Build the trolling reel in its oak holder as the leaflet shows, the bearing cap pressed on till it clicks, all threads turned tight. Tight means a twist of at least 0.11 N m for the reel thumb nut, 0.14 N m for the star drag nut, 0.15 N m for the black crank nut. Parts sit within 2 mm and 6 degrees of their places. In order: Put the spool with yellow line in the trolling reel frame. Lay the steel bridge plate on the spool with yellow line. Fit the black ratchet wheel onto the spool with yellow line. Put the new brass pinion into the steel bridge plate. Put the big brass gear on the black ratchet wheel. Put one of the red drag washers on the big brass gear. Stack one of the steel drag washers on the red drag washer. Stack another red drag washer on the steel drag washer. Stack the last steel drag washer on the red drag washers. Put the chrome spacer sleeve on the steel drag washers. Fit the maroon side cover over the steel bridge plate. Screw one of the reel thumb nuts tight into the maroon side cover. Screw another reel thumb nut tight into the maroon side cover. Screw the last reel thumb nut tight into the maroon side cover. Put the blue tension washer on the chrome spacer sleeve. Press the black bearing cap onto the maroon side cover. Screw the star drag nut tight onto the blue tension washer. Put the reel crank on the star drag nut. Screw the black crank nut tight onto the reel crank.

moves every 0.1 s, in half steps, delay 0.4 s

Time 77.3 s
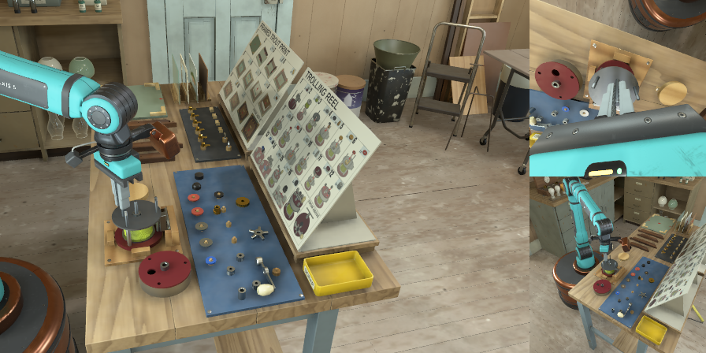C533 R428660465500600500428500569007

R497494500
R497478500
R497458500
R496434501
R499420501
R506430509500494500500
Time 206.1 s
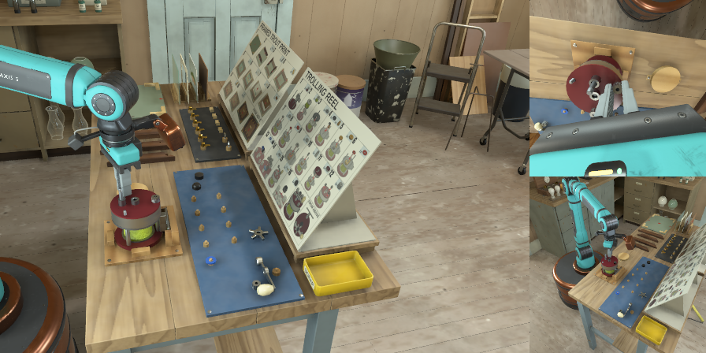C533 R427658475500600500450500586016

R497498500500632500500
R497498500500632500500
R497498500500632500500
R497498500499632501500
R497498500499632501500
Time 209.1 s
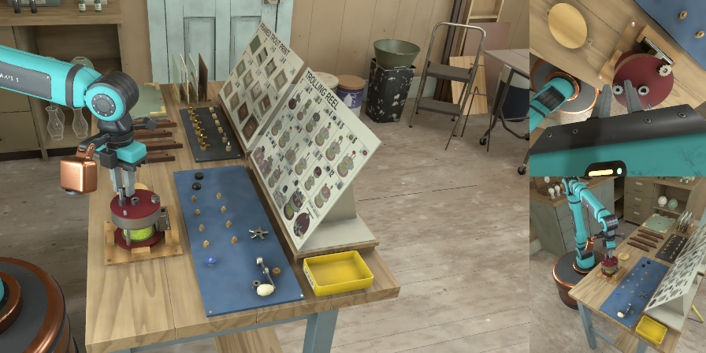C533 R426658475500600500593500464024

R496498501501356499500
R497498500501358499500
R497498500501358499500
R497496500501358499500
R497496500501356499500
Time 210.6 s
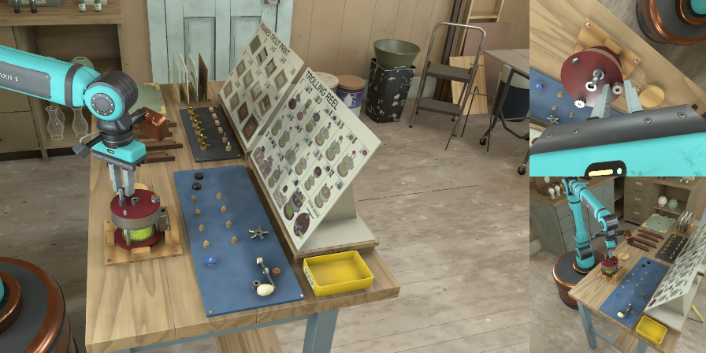C533 R426658475500600500407500536024

hold
hold
hold
R497496500499502499476
hold
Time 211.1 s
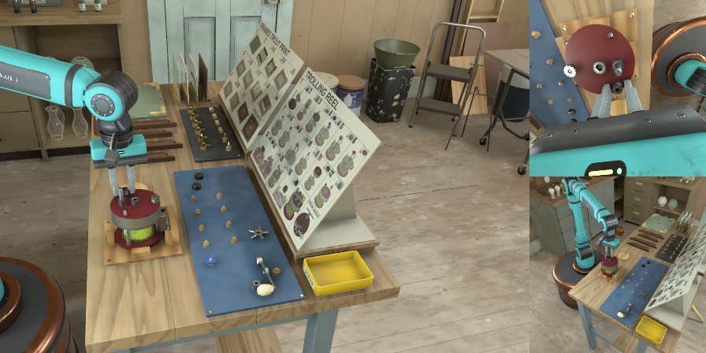C533 R426658475500600500407500463024

R497496500500500500500
hold
R497496500500508500500
R497496500500546500500
R497498500500592500500
R497498500500626500500
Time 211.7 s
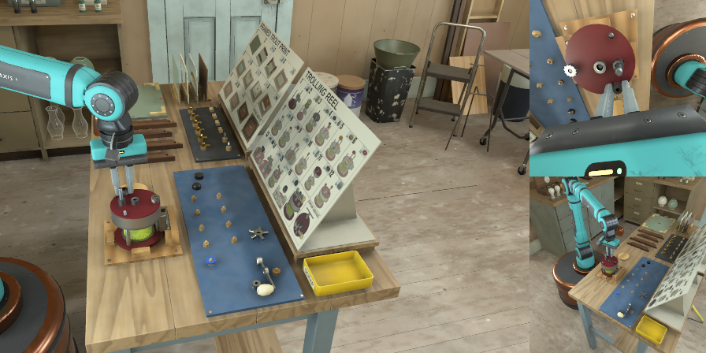C533 R426658475500600500407500464016

R497496500500640500500
R497498500500642500500
R497498500500644500500
R497498500500642500500
R497498500500642500500
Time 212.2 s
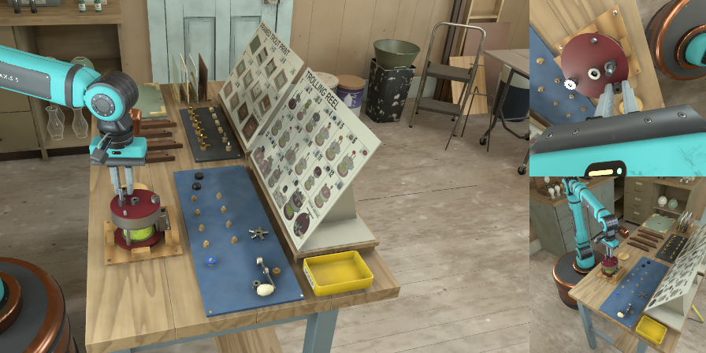C533 R426658475500600500400500504016

R497498500500642500500
R497498500500644500500
R497498500500644500500
R497498500499644501500
R497498500499642501500
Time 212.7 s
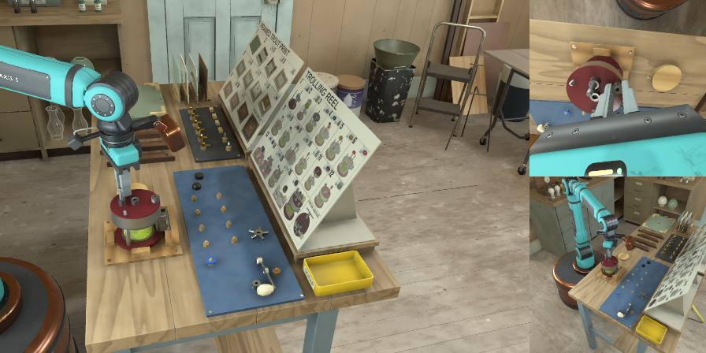C533 R426658475500600500453500588016

R497498500500642500500
R497498500500642500500
R497498500500644500500
R497498500500644500500
R497498500500642500500
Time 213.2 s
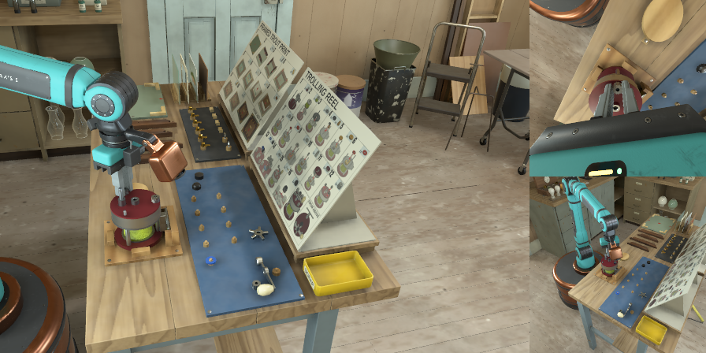C533 R426658475500600500553500585016

R497498500500642500500
R497498500500642500500
R497498500500644500500
R497496500500644500500
R497498500500644500500
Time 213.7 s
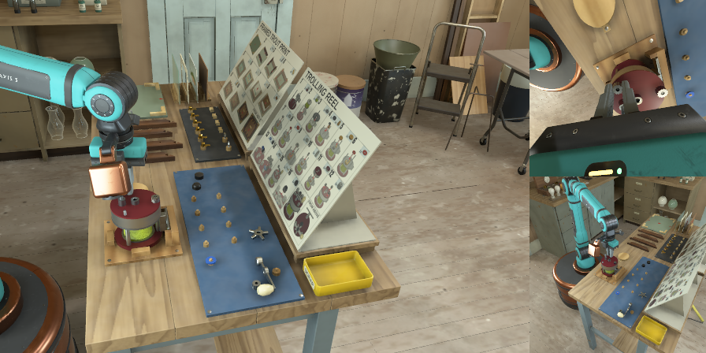C533 R426658475500600500600500496016

R497498500500634500500
R497496500500596500500
R497496500500550500510
R497496500500516500508
hold
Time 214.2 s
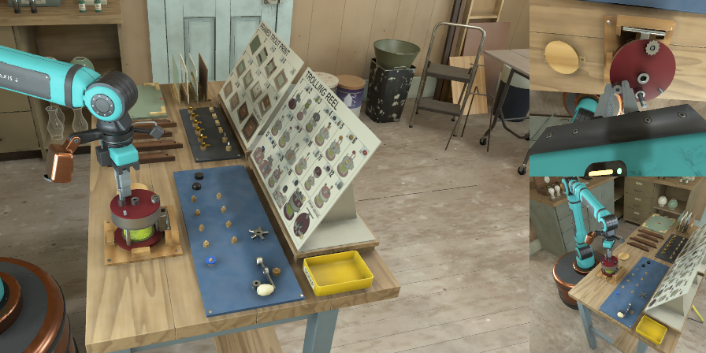C533 R426658475500600500547500412016

R499498501
R499498501500492500500
R499498501500452500500
R497498500500408500500
R497498500500372500500
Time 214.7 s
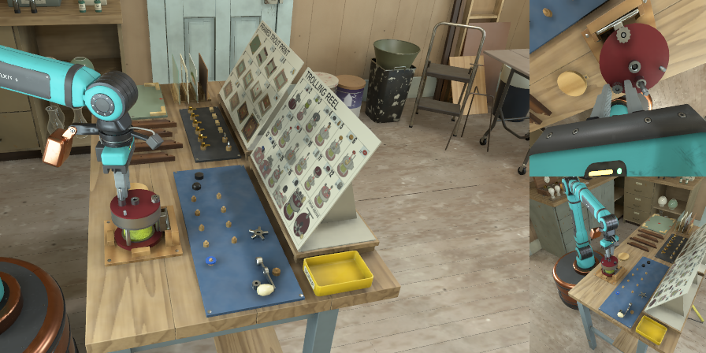C533 R426658475500600500506500400024

R497498500500360500500
R496498501500358500500
R496498501500358500500
R496496501500356500500
R497496500499356499500
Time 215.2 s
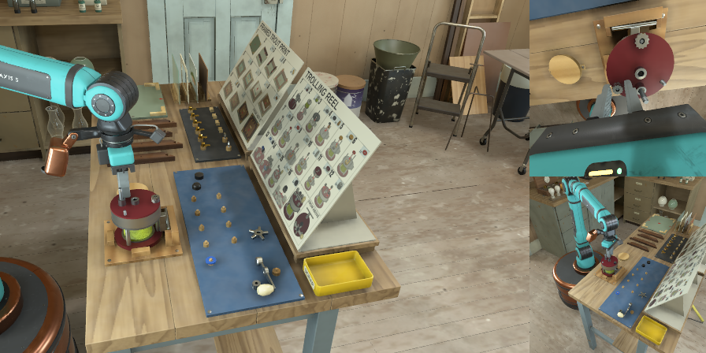C533 R427658475500600500545500411024

R497496500500356497500
R497498500500358497500
R497498500500358500500
R497498500500358500500
R499498501500358500500
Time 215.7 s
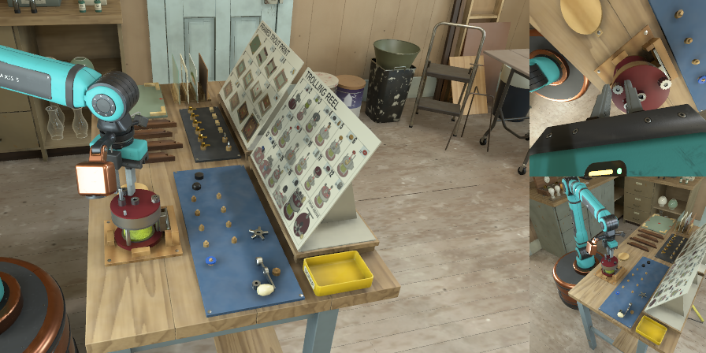C533 R426658475499600500600501495024

R497498500501356499500
R497498500501356499500
R497496500501356499500
R497496500500358500500
R497496500500358500500
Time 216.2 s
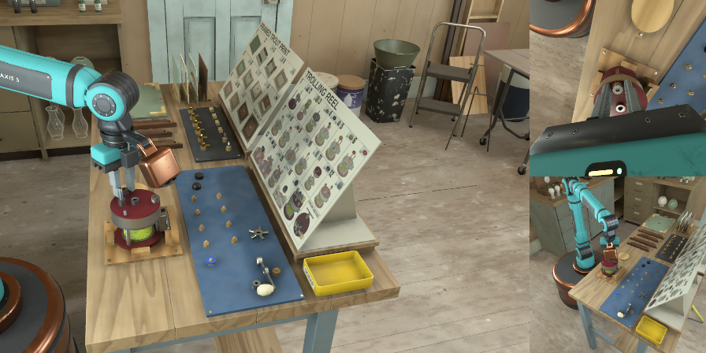C533 R426658475499600500555501584024

R497498500500358500500
R497498500500358500500
R497498500501358501500
R497498500501358501500
R499498501501356501500
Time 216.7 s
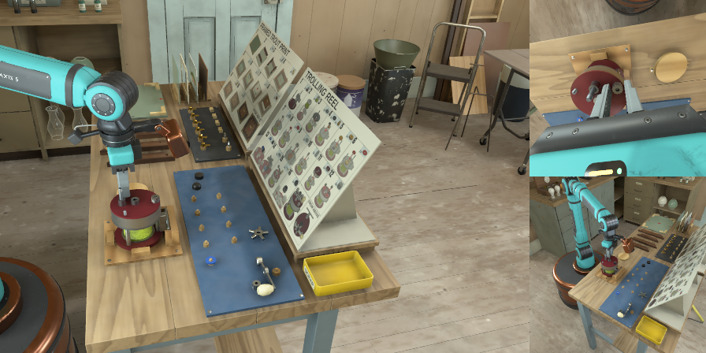C533 R426658475500600499455500589024

R499498501500364500500
R497498500500404500500
R497498500500448500500
hold
hold
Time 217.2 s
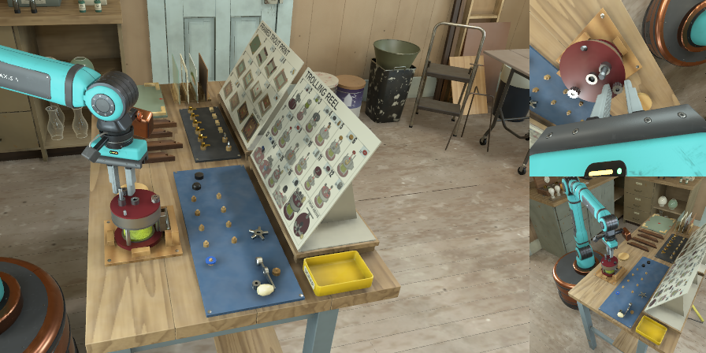C533 R426658475500600500400500506024

hold
hold
R497496500500502500476
hold
hold
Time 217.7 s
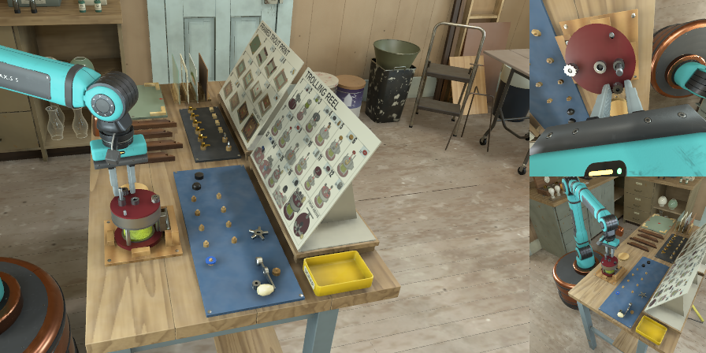C533 R426658475500600500407500463024

hold
R497496500500524500500
R497496500500570500500
R497496500500612500500
R497496500500636500500
R497496500500640500500
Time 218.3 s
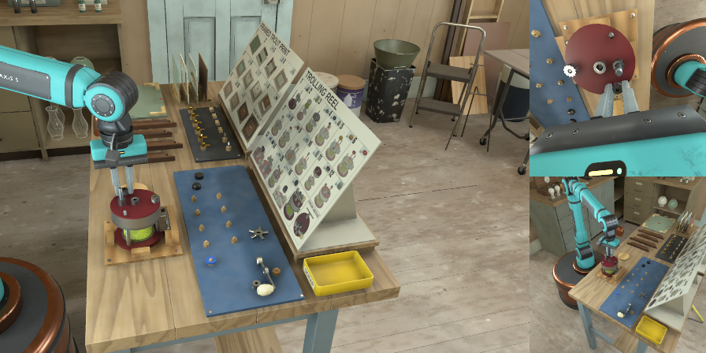C533 R426658475500600500407500464016

R497496500500642500500
R497496500500642500500
R497496500500644500500
R497496500500644500500
R497496500499644499500
